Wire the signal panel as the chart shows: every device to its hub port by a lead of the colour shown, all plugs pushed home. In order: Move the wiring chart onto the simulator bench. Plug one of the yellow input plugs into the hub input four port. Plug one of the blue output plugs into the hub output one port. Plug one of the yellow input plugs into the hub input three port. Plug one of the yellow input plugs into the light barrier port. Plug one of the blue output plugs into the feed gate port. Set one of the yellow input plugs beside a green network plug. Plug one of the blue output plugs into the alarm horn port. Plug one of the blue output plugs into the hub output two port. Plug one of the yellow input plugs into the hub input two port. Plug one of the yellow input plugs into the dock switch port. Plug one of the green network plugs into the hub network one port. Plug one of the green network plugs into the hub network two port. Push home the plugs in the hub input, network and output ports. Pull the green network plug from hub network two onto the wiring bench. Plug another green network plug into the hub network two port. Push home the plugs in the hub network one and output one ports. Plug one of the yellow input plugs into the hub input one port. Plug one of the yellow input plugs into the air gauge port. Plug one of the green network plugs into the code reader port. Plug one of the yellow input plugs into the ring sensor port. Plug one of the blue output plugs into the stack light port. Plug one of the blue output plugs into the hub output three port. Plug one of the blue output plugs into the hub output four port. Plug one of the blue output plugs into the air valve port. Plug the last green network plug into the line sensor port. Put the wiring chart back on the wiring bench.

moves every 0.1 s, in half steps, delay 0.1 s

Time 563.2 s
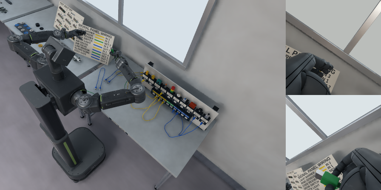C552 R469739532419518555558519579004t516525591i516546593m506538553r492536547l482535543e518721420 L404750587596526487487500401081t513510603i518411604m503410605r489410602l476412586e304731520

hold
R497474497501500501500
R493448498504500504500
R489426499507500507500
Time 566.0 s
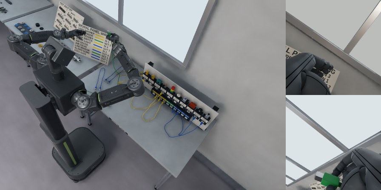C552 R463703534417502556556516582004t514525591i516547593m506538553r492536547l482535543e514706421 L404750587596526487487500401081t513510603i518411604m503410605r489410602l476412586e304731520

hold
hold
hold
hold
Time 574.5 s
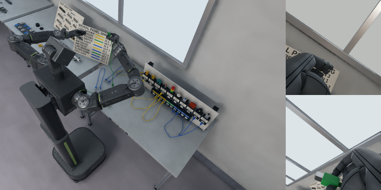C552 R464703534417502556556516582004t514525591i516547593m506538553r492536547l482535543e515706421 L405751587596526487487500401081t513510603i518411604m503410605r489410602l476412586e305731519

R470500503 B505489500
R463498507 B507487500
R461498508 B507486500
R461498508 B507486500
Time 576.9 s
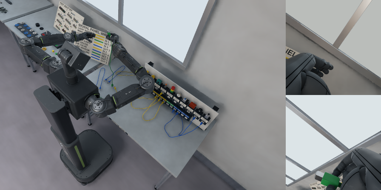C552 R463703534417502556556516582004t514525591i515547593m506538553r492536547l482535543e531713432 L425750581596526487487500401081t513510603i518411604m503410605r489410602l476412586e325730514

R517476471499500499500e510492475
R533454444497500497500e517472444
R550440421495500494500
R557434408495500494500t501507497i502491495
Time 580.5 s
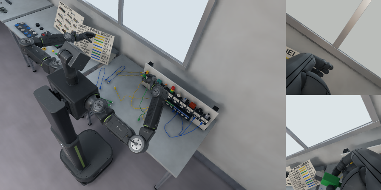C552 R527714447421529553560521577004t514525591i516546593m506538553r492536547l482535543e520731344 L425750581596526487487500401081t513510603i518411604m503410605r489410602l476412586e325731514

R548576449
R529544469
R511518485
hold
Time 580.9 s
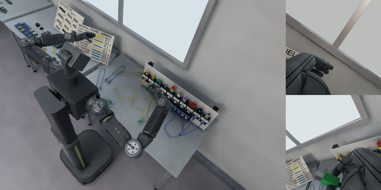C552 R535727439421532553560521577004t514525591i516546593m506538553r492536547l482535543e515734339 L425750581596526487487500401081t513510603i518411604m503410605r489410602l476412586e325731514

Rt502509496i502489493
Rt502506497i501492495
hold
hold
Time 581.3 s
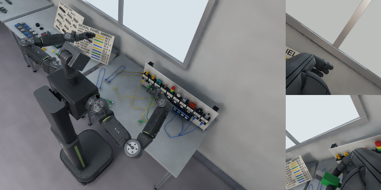C552 R536728439421533553560521577004t514525591i515546593m506538553r492536547l482535543e515734339 L425750581596526487487500401081t513510603i518411604m503410605r489410602l476412586e325731514

Rt500506497
R497498500
hold
hold
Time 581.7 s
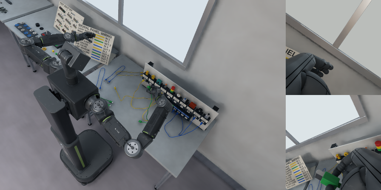C552 R536728439421533553560521577004t515525591i515547593m506538553r492536547l482535543e515734339 L425750581596526488487500401081t513510603i518411604m503410605r489410602l476412586e325731514

hold
hold
hold
hold
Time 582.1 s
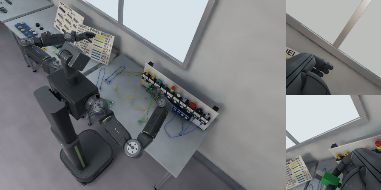C552 R535728439421533553560521577004t515525591i515547593m506538553r492536547l482535543e515734339 L425750581596526488487500401081t513510603i518411604m503410605r489410602l476412586e325731514

R520530477499500499500
R543560456497500497500
R563588438496500496500
R572598430495500494500t500507497i502491495
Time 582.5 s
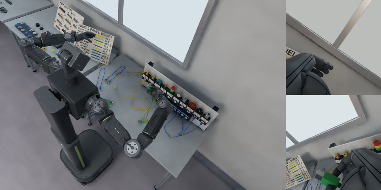C552 R538731437422533552560522577004t515525591i515547593m506538553r492536547l482535543e514734338 L425750581596526487487500401081t513510603i518411604m503410605r489410602l476412586e325731514

R576604429t500508497i502489494
R577604433493500495500t501509496i502488493
R578600446490510492500t501511495i501487492e507506507
R579596459486520488500t502512494i502486491e507506507
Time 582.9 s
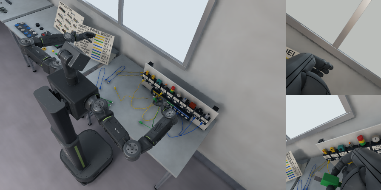C552 R549746426422536552561522576004t514525591i517546593m506538553r492536547l482535543e513734337 L425750581596526487487500401081t513510603i518411604m503410605r489410602l476412586e325731514

R579590475481532485500t502513493i503485490e504506504
R579588486478538485500
R578586494477544483500
R581584500475546485500t502513494
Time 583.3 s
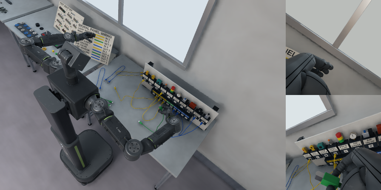C552 R562761422431544558571524566004t514525591i516546593m506538553r492536547l482535543e514735338 L425750581596526488487500401081t513510603i518411604m503410605r489410602l476412586e325730514

R579584504475548485500
R576580513477548486500
R556570541479550486500
R534556574482550486500
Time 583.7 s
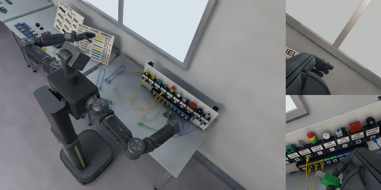C552 R575774422449556565586526545004t514525591i516546593m506538553r492536547l482535543e516734340 L425750581596526488487500401081t513510603i518411604m503410605r489410602l476412586e325730514

R514544603487552485500
R504536618489550485500
R497534626491550484500
R496532630492550485500
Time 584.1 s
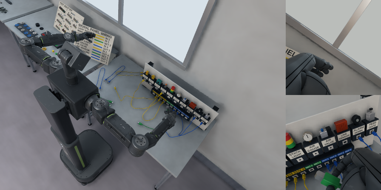C552 R580784434471566569596524518004t514525591i516546593m506538553r492536547l482535543e521733345 L425750581596526488487500401081t513510603i518411604m503410605r489410602l476412586e325730514

R499532630491550484500
R502534625491552484500
R501544609491552484500
R499560589491554487500e553534625
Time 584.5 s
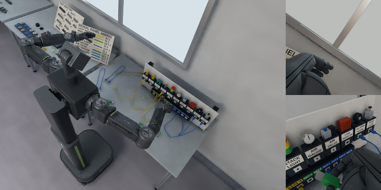C552 R581791453492573568598518492004t514525591i516546593m506538553r492536547l482535543e531736358 L425750581596526488487500401081t513510603i518411604m503410605r489410602l476412586e325730514

R495582563489552488500e540540617
R494600541488552489500e531546615
R493614525485552492500e521556613
R492622515483552493500e512562615
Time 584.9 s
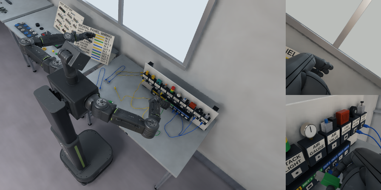C552 R582803464514577562593511465004t514525591i516546593m506538553r492536547l482535543e538741375 L425750581596526488487500401081t513510603i518411604m503410605r489410602l476412586e325730514

R494626511482552495500
R498624513483550496500
R507604520487540498500
R517582531493528498500
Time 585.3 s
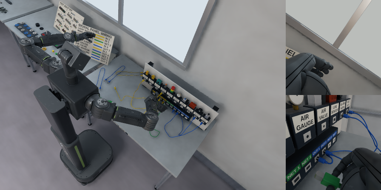C552 R583822465531582549581504441004t514525591i516546593m506538553r492536547l482535543e539751392 L425750581596526488487500401081t513510603i518411604m503410605r489410602l476412586e325730514

R528556540
R532538544
R532524541
R526516535e486514556
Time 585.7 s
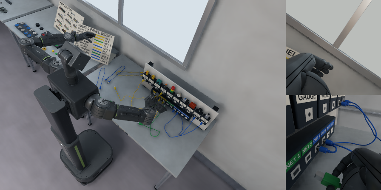C552 R586833470537583542574501432004t514525591i516546593m506538553r492536547l482535543e537759405 L425750581596526488487500401081t513510603i518411604m503410605r489410602l476412586e325730514

hold
hold
R501500504t502512494i503488492
Rt502508496i502491494
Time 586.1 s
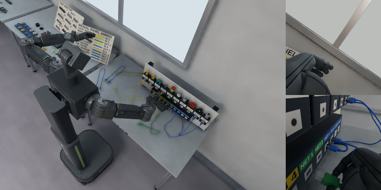C552 R590835474537583542573501432004t514525591i516546593m506538553r492536547l482535543e535760411 L425750581596526488487500401081t513510603i518411604m503410605r489410602l476412586e325730514

Rt502507497i502492496
R500498500
Rt501507497
Ri500491495
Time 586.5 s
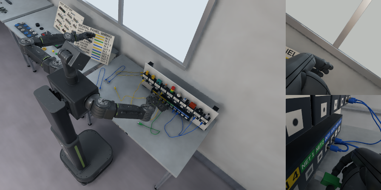C552 R590835475537583542573502432004t514525591i517546593m506538553r492536547l482535543e535760412 L425750581596526488487500401081t513510603i518411604m503410605r489410602l476412586e325730514

R501498499
R503498500
hold
hold
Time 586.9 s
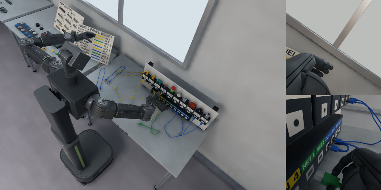C552 R590835475537583542573502432004t514525591i516546593m506538553r492536547l482535543e535760412 L425750581596526487487500401081t513510603i518411604m503410605r489410602l476412586e325730514

R499500499
hold
hold
R501498499501500507500
R504498502504498513500
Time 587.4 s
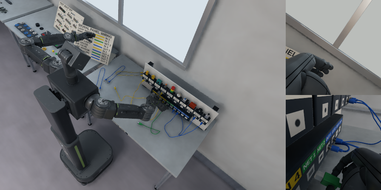C552 R590835475537583542573502432004t514525591i516546593m506538553r492536547l482535543e535760412 L425750581596526487487500401081t513510603i518411604m503410605r489410602l476412586e325730514

R507496505504498513500
R510496508i501492495
R508496509
R508498509t501506497
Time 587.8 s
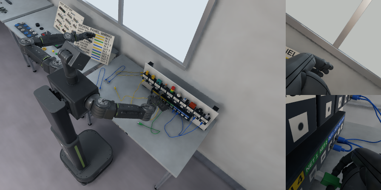C552 R591835476532584543573507433004t514525591i516546593m506538553r492536547l482535543e535760412 L425750581596526488487500401081t513510603i518411604m503410605r489410602l476412586e325730514

Rm500500501
hold
Ri501491495
Rt502508497i501490495
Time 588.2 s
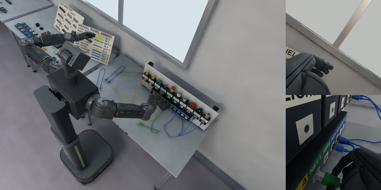C552 R592835477532584544574507433004t514525591i517546593m506538553r492536547l482535543e535760414 L425750581596526487487500401081t513510603i518411604m503410605r489410602l476412586e325730514

Rt502509496i501489494m500500499
Rt502510496i500488493
Rt502512495i500487492
R501498501t503512494i503487491
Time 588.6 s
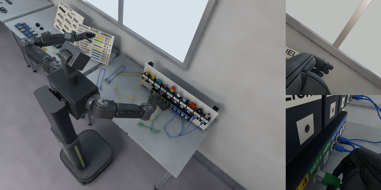C552 R592835477532584544574507433004t513525591i515546593m506538553r492536547l482535543e534760414 L425750581596526488487500401081t513510603i518411604m503410605r489410602l476412586e325730514

R503498503
hold
hold
hold
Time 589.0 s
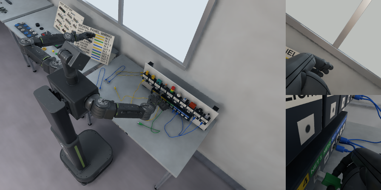C552 R592835477532584544574507433004t513525591i516546593m506538553r492536547l482535543e534760414 L425750581596526488487500401081t513510603i518411604m503410605r489410602l476412586e325730514

hold
R497498497
R493498493
R489498488
R488498484
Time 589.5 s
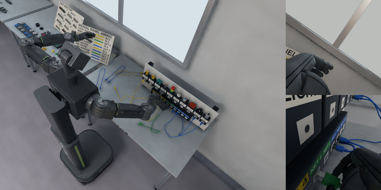C552 R592835477532584544574507433004t514525591i516546593m506538553r492536547l482535543e534760414 L425750581596526488487500401081t513510603i518411604m503410605r489410602l476412586e325730514

R489498485t501509496i502490494
R492498488t500506497i501492496
hold
Rm500500501
